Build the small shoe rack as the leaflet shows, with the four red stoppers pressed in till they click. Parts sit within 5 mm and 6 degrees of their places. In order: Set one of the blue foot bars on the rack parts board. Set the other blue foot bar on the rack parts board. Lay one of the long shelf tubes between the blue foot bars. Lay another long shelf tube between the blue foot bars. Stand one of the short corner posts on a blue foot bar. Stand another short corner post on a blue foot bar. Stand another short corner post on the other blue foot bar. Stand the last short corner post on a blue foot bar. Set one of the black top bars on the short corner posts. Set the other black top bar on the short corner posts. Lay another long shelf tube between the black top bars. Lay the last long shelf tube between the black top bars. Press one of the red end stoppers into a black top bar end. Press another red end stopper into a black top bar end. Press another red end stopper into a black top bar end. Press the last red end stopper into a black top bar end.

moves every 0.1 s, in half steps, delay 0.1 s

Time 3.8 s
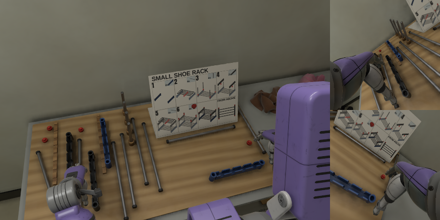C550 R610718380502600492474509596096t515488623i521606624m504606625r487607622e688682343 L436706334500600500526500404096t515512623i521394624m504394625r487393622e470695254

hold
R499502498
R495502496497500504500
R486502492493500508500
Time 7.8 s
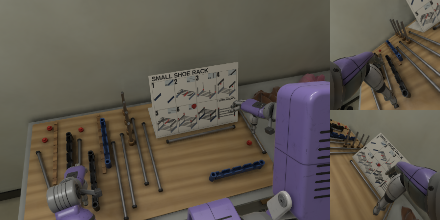C550 R582687394496599512439488578096t515488623i521606624m504606625r487607622e671668366 L436707334500600500526500404096t515512623i521394624m504394625r487393622e470695254

R511492475482516496500e489480509
R508494482486512496500e497486506
R506496490492508498500
hold
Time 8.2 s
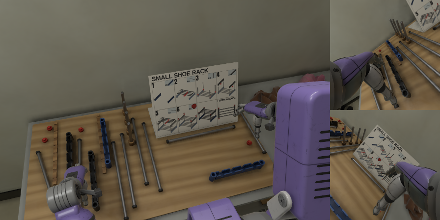C550 R584686390499600502448498585096t515488623i521606624m504606625r487607622e669664367 L436706334500600500526500404096t515512623i521394624m504394625r487393622e470695254

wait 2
Rm500498500
Ri498500500m500481499r500489501
Ri496500500m500456485r500458494
Ri495500500m502446462r502437467
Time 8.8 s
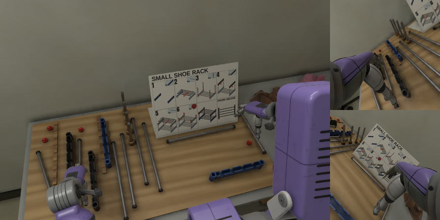C550 R584686389500600500449500586096t515488623i520606624m504593625r487599622e668663368 L436706334500600500526500404096t515512623i521394624m504394625r487393622e470695254

Rm502460457r503451448
Ri498500500m502484470r502479457
Rr501497478
Rm500499494r500500492
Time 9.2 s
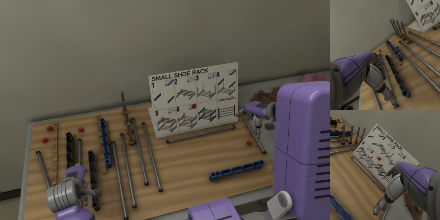C550 R584686389500600500449500586072t515488623i516605624m506544579r490540571e668663368 L436706334500600500526500404096t515512623i521394624m504394625r487393622e470695254

Ri500499500m500500496
R501500497500496500500t500506502i500494502m500500497
R501504497500490500500t500511501i500489501
R501510493499476503500t500511501i500485501
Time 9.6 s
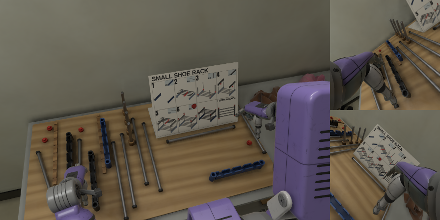C550 R584686389500600500447500585067t515491624i515602625m506544575r490540566e669663367 L436707334500600500526500404096t515512623i521394624m504394625r487393622e470695254

R500516488499460503500t500511500i500489500
R501518486500450504500t500511500i500490500
R500522484500444504500t500511500i500489500
R500524484500440504500t500511500i500489500
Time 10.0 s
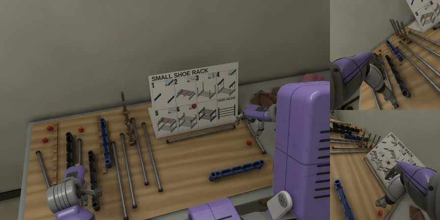C550 R584689386498600500425499566043t515506625i515585626m506544574r490540566e674666363 L436706334500600500526500404096t515512623i521394624m504394625r487393622e470695254

R500524484501438506500t500510500i500489500
R500522484501438506500t500510500i500495500
R501524481501438506500t500509500i500494500
R501524481501440506500t500502499i500494499
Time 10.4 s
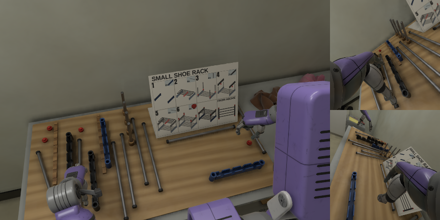C550 R584694382494600499404495526025t515519625i516574626m506544574r490540566e678669359 L436706334500600500526500404096t515512623i521394624m504394625r487393622e470695254

R500524484503440505500t500511497i501483496m500500497r500501498e495512503
R500524484503438505500t500502500i500499500m501500500r500501500
R499524482504438507500t500507499i500495499m500500499r500500499
R499524482506438506500t500497501i499507501m500500502r500500501
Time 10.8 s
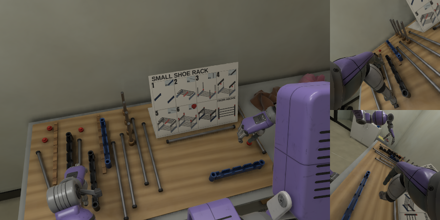C550 R584699379491600497402490482013t515526624i516565624m507544573r490541565e677672359 L436707334500600500526500404096t515512623i521394624m504394625r487393622e470695254

R499524482506438506500i499505501
R499524482506438506500r500500501
R500522484506440506500
R499522482507440505500
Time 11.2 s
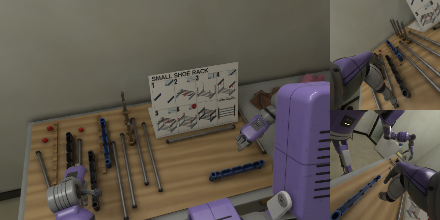C550 R584704375487599496421487440018t515524624i515570625m506544575r490541566e672677362 L436706334500600500526500404096t515512623i521394624m504394625r487393622e470695254

R499524482508440507500
R499524482508440507500e464510518
R499524482508440507500e461510517
R499524482508440507500e461508517
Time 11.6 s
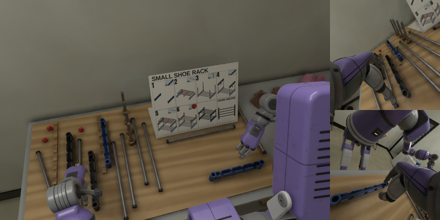C550 R584709371484599496455489411018t515524624i515570625m506544575r490540566e664681366 L436706334500600500526500404096t515512623i521394624m504394625r487393622e470695254

R500524484510440506500
R500522484510440506500
R499522482510442506500e469496515
R500526484510448506500e478482514
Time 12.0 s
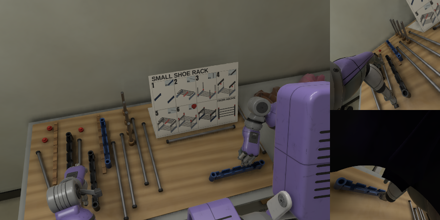C550 R584714367481598494498494400018t515524624i515570625m506544575r490540566e656683369 L436707334500600500526500404096t515512623i521394624m504394625r487393622e470695254

R500530488508458507500e486478512
R500528491505470504500e490488508
R500522496503484501500
R501512497
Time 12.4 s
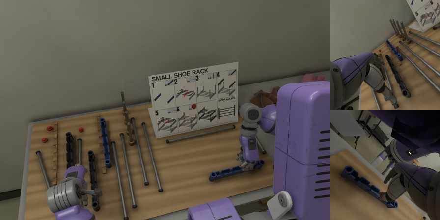C550 R584720365479597494526499403018t515524624i515570625m506544575r490540566e653680371 L436706334500600500526500404096t515512623i521394624m504394625r487393622e470695254

R500506500
R500502500501500502500
hold
R500500500500500500500
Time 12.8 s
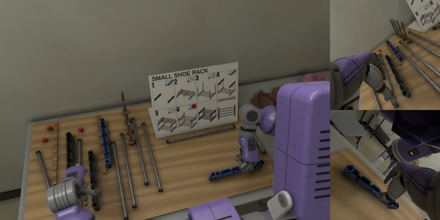C550 R584721365478597494527500404018t515524624i515570625m506544575r490540566e652681371 L436706334500600500526500404096t515512623i521394624m504394625r487393622e470695254

R500504500
R500512500
R501524502
R501532502
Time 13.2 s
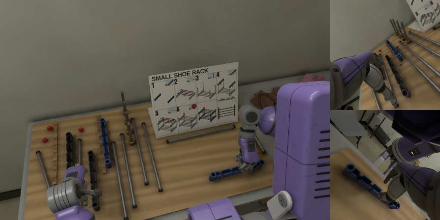C550 R584723365479597494527500404018t515524624i515570625m506544575r490540566e652681371 L436706334500600500526500404096t515512623i521394624m504394625r487393622e470695254

R500536500
R502534499
R500526500
R500518500
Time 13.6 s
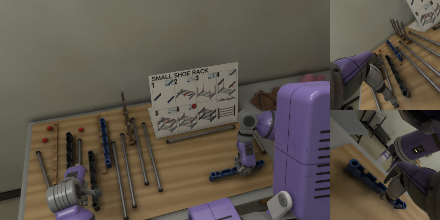C550 R584730365479598494527500404018t515524624i515570625m506544575r490540566e652684370 L436706334500600500526500404096t515512623i521394624m504394625r487393622e470695254

R500510500
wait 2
Ri500499500
Rt500505500i500495500
hold
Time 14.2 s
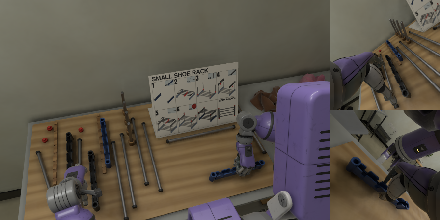C550 R584732365479597494527500404018t515524624i515569626m506544575r490540566e652685369 L436706334500600500526500404096t515512623i521394624m504394625r487393622e470695254

Ri500494500
Rt500503500i501494500
Rt500503500i501494500
Rt499500500i500498499
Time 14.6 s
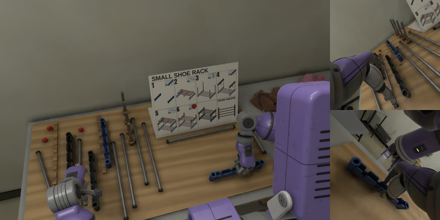C550 R584732365479597494527500404010t515528624i516563626m506544575r490540566e652685369 L436706334500600500526500404096t515512623i521394624m504394625r487393622e470695254

Rt500507498i501492497m500500498r500500499
Rt501513496i502486495m500500497r500500497
Rt502517495i503484495m500500497
Rm500500497r500500497
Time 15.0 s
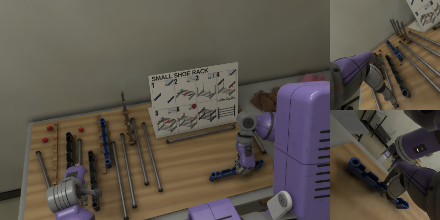C550 R584732365479597494527500404008t515529624i516561625m506544572r490541564e652685369 L436706334500600500526500404096t515512623i521394624m504394625r487393622e470695254

R500496500i502484494m500500497r500500497
R500492500t502516495m500500497
R501484502500504500500m500500497r500500497
R502476503500510500500
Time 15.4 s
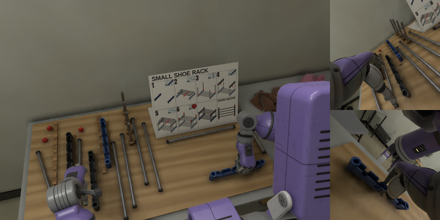C550 R584731365479597494527500404008t515529624i516561625m507544569r490541561e652685370 L436706334500600500526500404096t515512623i521394624m504394625r487393622e470695254

R504474507499522498500m500500497r500501497
R509478511499534494500
R510484515499544494500t501517495m500500497r500501498e535484492
R512486518499552494500
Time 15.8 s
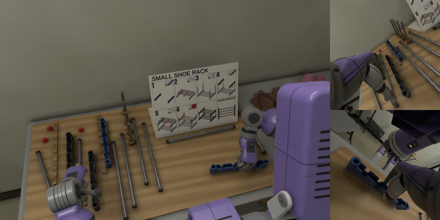C550 R585726366480598497512499401008t516529624i515561625m507544566r490541558e656683369 L436706334500600500526500404096t515512623i521394624m504394625r487393622e470695254

R515490519500556496500
R513492520500558496500m500501498r500501499
R513494520501558497500
R513496520501556497500
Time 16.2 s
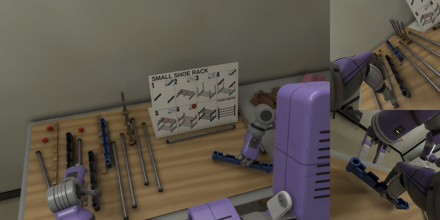C550 R588724371485599505468499405008t515529624i515561625m507545563r490542556e665681366 L436706334500600500526500404096t515512623i521394624m504394625r487393622e470695254

R516498521502558499500
R516500521503558501500e549482468
R514498522504556503500
R513498520505556502500
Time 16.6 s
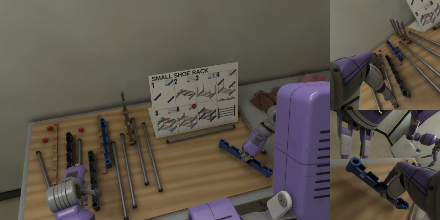C550 R591724376489599512431501428009t515529624i515561625m507545562r490543556e675678359 L436706334500600500526500404096t515512623i521394624m504394625r487393622e470695254

R513502520505554504500
R513502520505552504500
R511508517505546504500
R510516513505538504500
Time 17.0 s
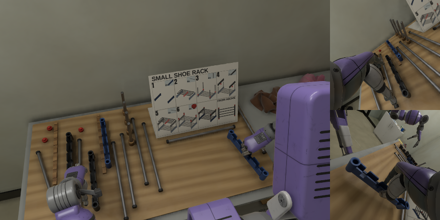C550 R594724380492598518411501455009t515529624i515561625m507545562r490543556e683675353 L436706334500600500526500404096t515512623i521394624m504394625r487393622e470695254

R507520508504522503500
R504518503503510501500
R501512502
R500504500
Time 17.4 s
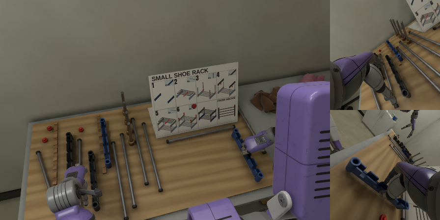C550 R595728382495597522404500474009t515529624i515561625m507545562r490543556e686675349 L436707334500600500526500404096t515512623i521394624m504394625r487393622e470695254

hold
hold
R500500500
R498502501500502500500
R497506499
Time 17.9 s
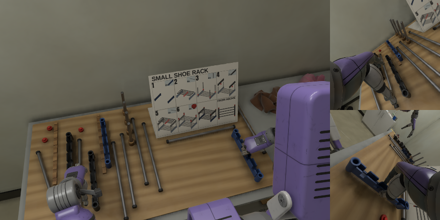C550 R595728382494597522404500473009t515529624i515561625m507545562r490543556e686675349 L436706334500600500526500404096t515512623i521394624m504394625r487393622e470695254

R497512499
R497516499
R497516499
R500512500
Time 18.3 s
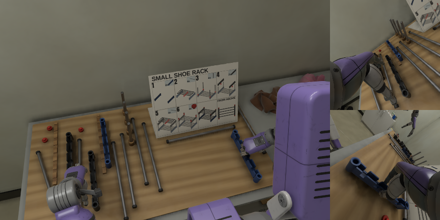C550 R595730382495597522403500474009t515529624i515561625m507545562r490543556e686676349 L436706334500600500526500404096t515512623i521394624m504394625r487393622e470695254

R500506500
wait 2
Lm500501500
Li498500500m500515500r500508501
Li496500500m500547485r500538496
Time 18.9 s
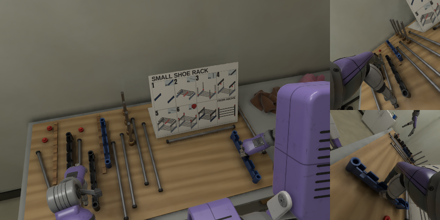C550 R595732382495597522403500474009t515529624i515561625m507545562r490543556e686677349 L436706334500600500526500404096t515512623i521394624m504394625r487393622e470695254

Rt503517495i503485495 Li495500500m501554465r502562471
Lm502540454r503552451
Li498500500m502516466r503524452
hold
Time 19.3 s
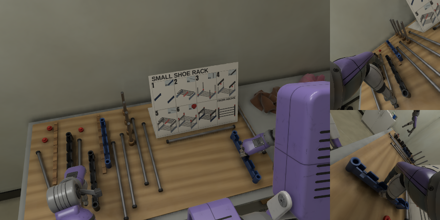C550 R595732382495597522403500474009t516529624i516561625m507545562r490543556e686677349 L436706334500600500526500404073t515512623i516396624m505452591r489456593e470695254

Lm501501495r500501493
Lr500500498
Rt501509498i500492498 Lt500495501i500505501m500500499
Rt501500500i500499500 Lt500489502i500511502
Rt500499500i500501500 Lt500488501i500512501r500500499
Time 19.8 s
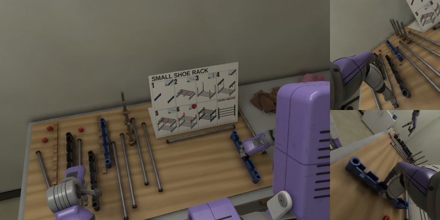C550 R595732382495597522403500474009t516529624i516561625m507545562r490543556e686677349 L436706334500600500526500404070t515511623i515396624m507456575r490460567e470695254

Rt500499500i500501500 Lt500488500i500513500
Rt500498500i500502500 Lt500490500i500511500
Rt500498500i500503500 Lt500489500i500512500
Rt500498500 Lt500488500i500512500
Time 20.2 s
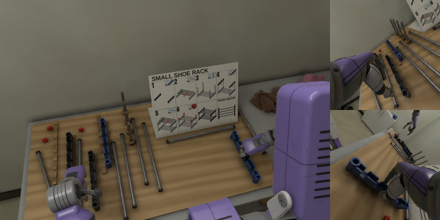C550 R595732382495597522403500474012t515527624i516563626m507545562r490543556e686677349 L436707334500600500526500404046t515495625i515413625m506456574r490460566e470695254

Rt500499500i500503500m500499504r500499503 Lt500490500i500512500
Rm500499506r500499505 Lt500491500i500505500
Ri499502500m500500506r500499505 Lt500491500i500505500
Rm499500506r500499506 Lt500499499i500505499
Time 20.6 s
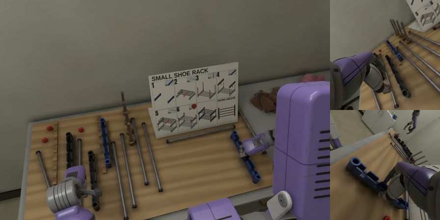C550 R595732382495597522403500474015t515525624i516567626m507544566r490542559e686677349 L436706334500600500526500404026t515483625i515427626m506456574r490460566e470695254

Rm499499505r500499505 Lt501490498i501516497m500500498r500500498
Rm500499504 Lt500500499i499500500m499500500r499500500
Rm500500502 Lt500491499i500506499m500500499r500500499
R500496500m500501502r500500501 L503502505500496500500t499502501i499494501m500500501r500500501
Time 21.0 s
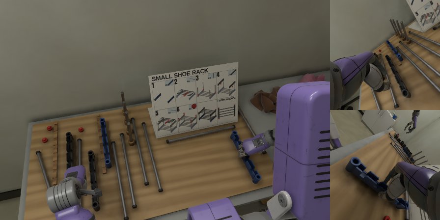C550 R595732382495597522403500474015t515525624i515568626m506543573r490541565e686677349 L436706334500600500526500404013t516475623i516437624m506456573r490460565e470695254

R500492500 L509508511500488500500
R498480501499500498500m500500501 L519514526500476500500
R496464505496500497500 L529522544500462500500
R486454512492500498500 L529524561500450500500
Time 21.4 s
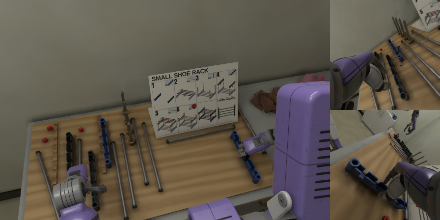C550 R594730382495598522403501474016t515525624i515568626m506544574r490541566e686676349 L437708337500600500535500406017t515476624i515431625m506456574r490460566e470695254

R471448523485502497500e465494540 L524524576500442500500
R458454532479500496500e446498555 L513520585502438499500e474482574
R451468539477500495500e431504561 L500514587503438501500e483494601
R451480536479500496500 L493510591501436502500e498512625
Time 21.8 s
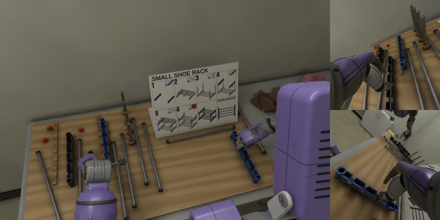C550 R591721385497599514403501475016t515525624i515568626m506543574r490541566e679675357 L442712349500600499565499424018t515476624i515431625m506456574r490460566e466692264

R464490527485500497500 L491508594501436502500
R480498513492500498500 L493508595503438501500
R491500505 L496510596500438500500
L497510593500438500500
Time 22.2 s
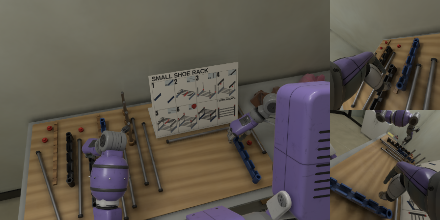C550 R582717391500600500403500474016t515525624i515568626m506543574r490541566e668677365 L440715371500600500594500466018t515476624i515431625m506456574r490460566e468695292

L495510594501438502500
L495514585501442502500
L497522573500452500500
L499524548500468500500
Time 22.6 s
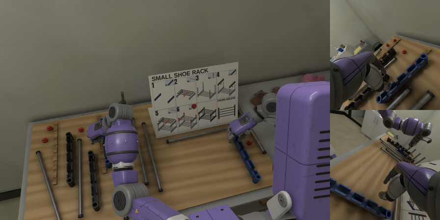C550 R581717391501600500403500474016t515525624i515568626m506543574r490541566e668677365 L439717390501600500599499510018t515476624i515431625m506456574r490460566e480690322

R500500500 L502522524501482502500
L502518508
L501510502500498500500
L501504502
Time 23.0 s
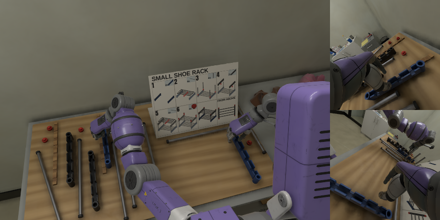C550 R581717391500600500403500474016t515525624i515568626m506543574r490541566e668677365 L439721397500600500596500526018t515476624i515431625m506456574r490460566e487684332

hold
hold
L500508500
L500518500
